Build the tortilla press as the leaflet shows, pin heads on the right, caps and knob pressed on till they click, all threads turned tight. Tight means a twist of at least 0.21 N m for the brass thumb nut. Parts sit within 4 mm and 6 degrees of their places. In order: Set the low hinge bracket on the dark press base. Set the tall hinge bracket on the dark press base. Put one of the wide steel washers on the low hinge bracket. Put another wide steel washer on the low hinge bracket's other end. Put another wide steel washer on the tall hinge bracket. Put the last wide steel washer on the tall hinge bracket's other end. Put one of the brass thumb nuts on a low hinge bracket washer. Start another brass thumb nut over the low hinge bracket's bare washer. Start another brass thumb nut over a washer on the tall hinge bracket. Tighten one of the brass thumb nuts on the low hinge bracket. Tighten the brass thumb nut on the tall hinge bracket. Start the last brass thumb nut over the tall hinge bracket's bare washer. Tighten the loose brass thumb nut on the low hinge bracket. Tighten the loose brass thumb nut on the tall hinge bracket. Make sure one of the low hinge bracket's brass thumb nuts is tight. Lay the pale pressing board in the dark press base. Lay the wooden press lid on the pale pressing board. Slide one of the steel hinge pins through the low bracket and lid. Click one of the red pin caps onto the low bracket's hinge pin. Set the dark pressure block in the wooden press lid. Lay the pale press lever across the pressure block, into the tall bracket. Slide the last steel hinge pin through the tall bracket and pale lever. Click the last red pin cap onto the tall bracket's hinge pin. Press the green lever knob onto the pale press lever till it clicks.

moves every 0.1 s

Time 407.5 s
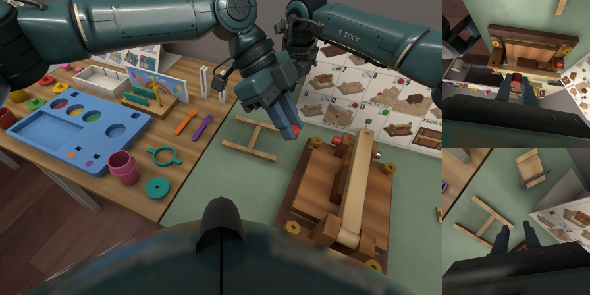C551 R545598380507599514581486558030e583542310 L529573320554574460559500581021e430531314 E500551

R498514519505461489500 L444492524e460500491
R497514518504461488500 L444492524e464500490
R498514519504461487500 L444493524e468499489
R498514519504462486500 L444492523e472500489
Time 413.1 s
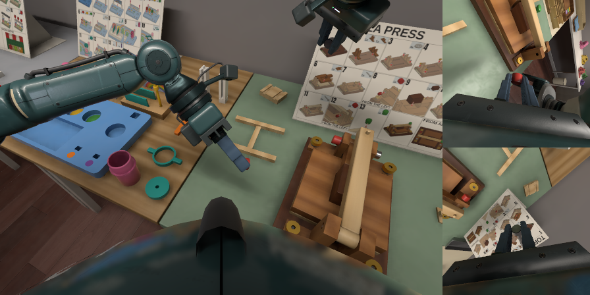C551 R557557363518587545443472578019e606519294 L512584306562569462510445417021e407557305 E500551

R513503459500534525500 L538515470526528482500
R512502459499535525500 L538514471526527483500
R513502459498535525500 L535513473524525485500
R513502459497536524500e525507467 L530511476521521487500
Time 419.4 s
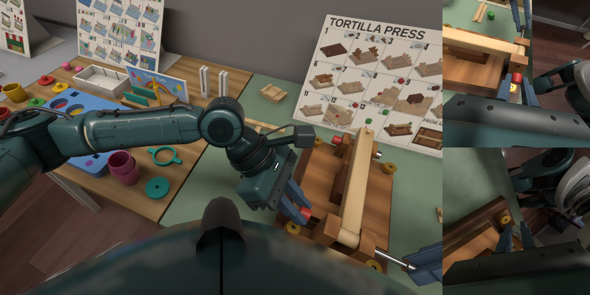C551 R572598267437576485457450425019e626537205 L535593288565566463451499413021e425567308 E500551

hold
hold
R494500504
R487500507
R487500507
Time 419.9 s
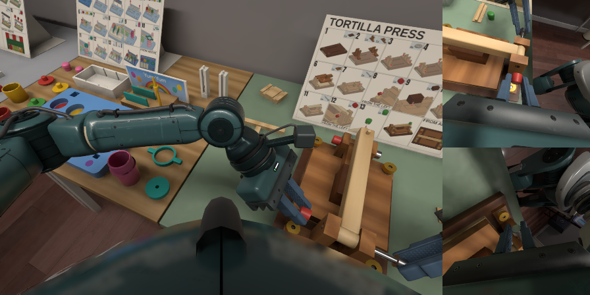C551 R568598269437576485457450425019e628537208 L535593288565566463451499413021e425567308 E500551

R491500506
R493500505500501500500 L500500500
R494500504
R497500502
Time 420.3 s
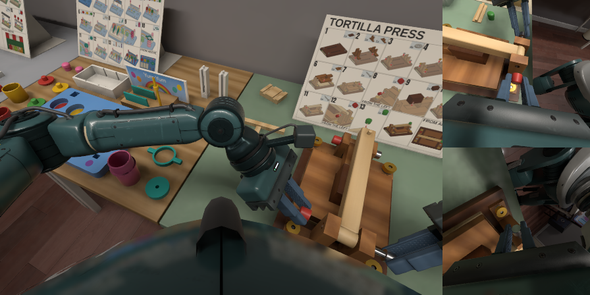C551 R565597270437576485457450425019e629537212 L535593288565566463451499413021e425567308 E500551

R499500501
hold
hold
R492500505
R485500509
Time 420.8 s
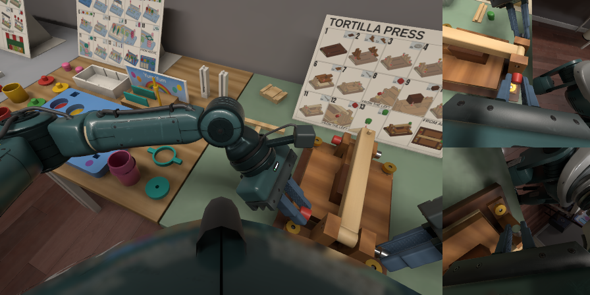C551 R564597271437576486457450425019e630537214 L535593288565566463451499413021e425567308 E500551

R489500506
hold
R500500500500500500500
hold
hold
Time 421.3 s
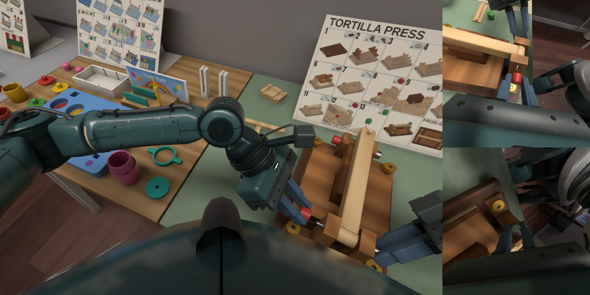C551 R561597273437577485457450425019e631538217 L535593288565566463451499413021e425567308 E500551

hold
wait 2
L502505499
L503509498
L504508498
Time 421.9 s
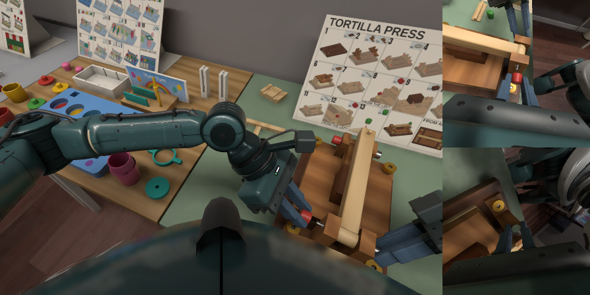C551 R561597273437577485457450425019e631538217 L536595287565566463451499413021e426568308 E500551

L504505499
L504502499
L503500498
L503500498
